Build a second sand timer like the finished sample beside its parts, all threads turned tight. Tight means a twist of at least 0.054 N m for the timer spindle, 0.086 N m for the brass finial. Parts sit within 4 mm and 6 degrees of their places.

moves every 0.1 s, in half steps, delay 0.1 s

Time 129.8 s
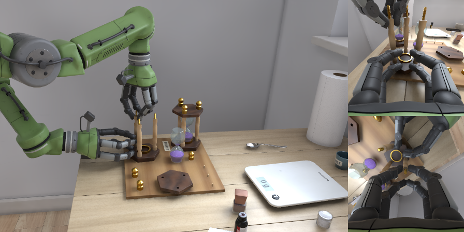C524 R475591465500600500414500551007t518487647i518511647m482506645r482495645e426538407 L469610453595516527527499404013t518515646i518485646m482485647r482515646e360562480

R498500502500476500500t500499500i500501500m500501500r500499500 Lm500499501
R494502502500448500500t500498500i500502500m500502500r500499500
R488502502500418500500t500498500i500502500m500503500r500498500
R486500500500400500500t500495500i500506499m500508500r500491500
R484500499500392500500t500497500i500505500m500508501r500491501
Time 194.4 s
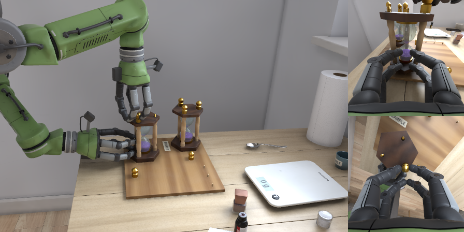C524 R473583444500600500563500423013t518485646i518513647m482507646r482495646e417527391 L469610452595516527527499404013t518515646i518485646m482485647r482515646e359564481

R498500506500542500500
R496500510500572500500t500511496i500482493m500484492r500516492
R496500514500598500500
R499500516500610500500
R501500518500612500500 Lm500498501
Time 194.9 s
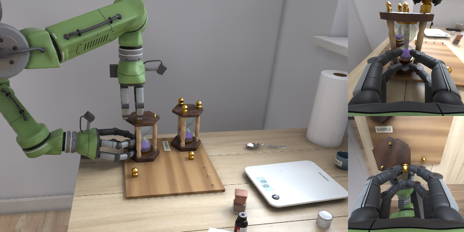C524 R472583447500600500508500400011t518485646i518513647m482507646r482496646e417530393 L469610452595516527527499404013t518515646i518485646m482485647r482515646e359564481

R505500518500612500500
R509500516500614500500 Lr500501501
R512500514500614500500
R514500512500614500500
R518500507502612500500 Lm500499501
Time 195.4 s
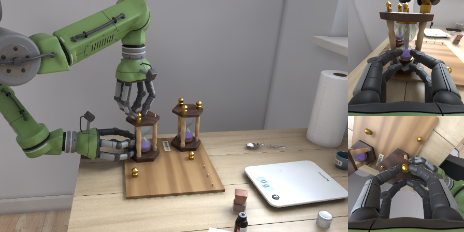C524 R473583451500600500417500444011t518485646i518513647m482507646r482496646e420534397 L469610452595516527527499404013t518515646i518485646m482484647r482514647e359564481

R518500503502612500500
R518500499500614500500
R518500497500614500500
R518500493500612500500
R516500489500612500500
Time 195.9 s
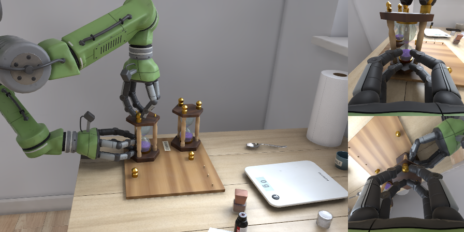C524 R478583451500600500410500544011t518485646i518513647m482507646r482496646e424538399 L469610452595516527527499404013t518515646i518485646m482485647r482515647e359564481

R514500488500614500500
R512500486500614500500
R507502482500612500500 Lr500501500
R503500482500612500500
R499500482500612502500
